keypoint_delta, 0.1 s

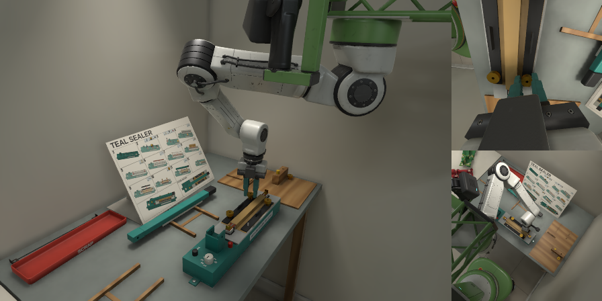R 107 529 921, 0 100 0, -96 0 27, 22. Base. Camera 617, 1 37 93, 100 -3 0

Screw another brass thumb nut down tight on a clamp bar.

R500500500512500491487501510 B500500500
